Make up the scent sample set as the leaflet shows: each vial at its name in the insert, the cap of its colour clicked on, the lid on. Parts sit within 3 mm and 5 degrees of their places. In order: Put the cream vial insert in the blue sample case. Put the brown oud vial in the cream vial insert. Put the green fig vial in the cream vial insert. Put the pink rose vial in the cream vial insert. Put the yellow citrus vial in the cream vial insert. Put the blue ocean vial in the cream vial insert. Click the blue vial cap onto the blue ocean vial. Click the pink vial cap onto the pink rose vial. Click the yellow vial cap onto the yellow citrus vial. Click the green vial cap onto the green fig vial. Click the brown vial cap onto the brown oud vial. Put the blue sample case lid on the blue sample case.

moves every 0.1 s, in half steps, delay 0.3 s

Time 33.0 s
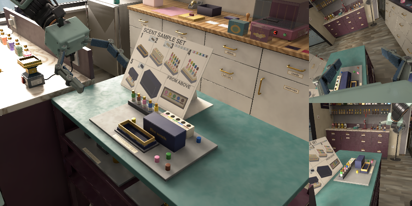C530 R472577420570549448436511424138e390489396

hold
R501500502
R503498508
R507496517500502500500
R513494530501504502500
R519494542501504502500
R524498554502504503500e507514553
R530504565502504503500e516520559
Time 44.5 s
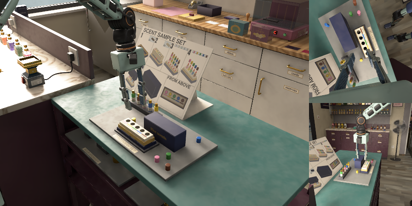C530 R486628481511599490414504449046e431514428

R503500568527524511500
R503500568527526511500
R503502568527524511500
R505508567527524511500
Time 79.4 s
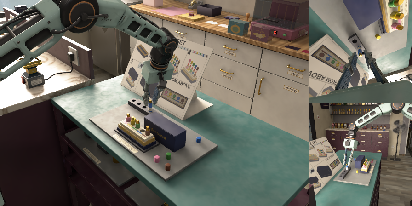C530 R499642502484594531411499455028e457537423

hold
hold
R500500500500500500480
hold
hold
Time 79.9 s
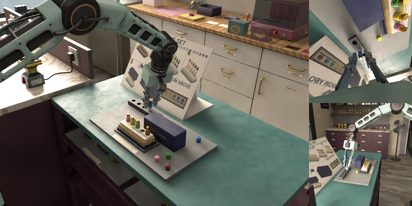C530 R499643503484594531411500455028e457537423

hold
hold
hold
R500488500
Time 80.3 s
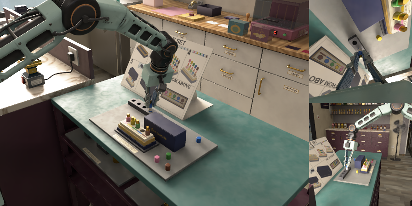C530 R499643503484594531411500455015e457537423

R500466500
R499436496
R499408491
R494406470
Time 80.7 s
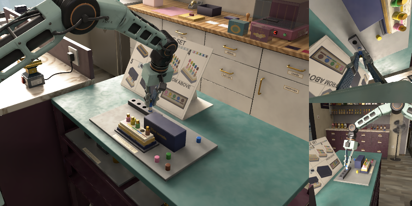C530 R499640503484594531411500455015e456536423

R490422439
R486452413
R484478395
R482496391
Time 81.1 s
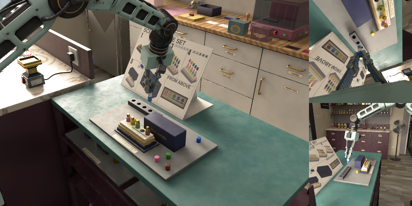C530 R498622496485594531410500456015e451523416

R482500389
R484516399498500501500e480466453
R487542417
R491558448
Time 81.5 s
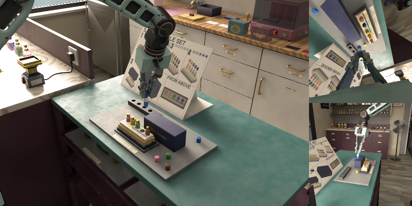C530 R494619473485594532410500456015e446511401

R499554477
R501538494
hold
hold
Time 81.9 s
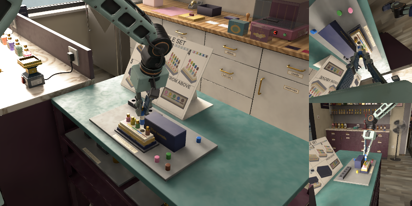C530 R492629460484594532410500456015e447511396

hold
hold
R500502500
R500502500501500502500
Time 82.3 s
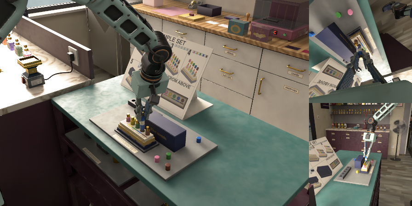C530 R492631460484594531410500456015e448511396

R502504499
R502508499
R500510500
R500512500
R500512500
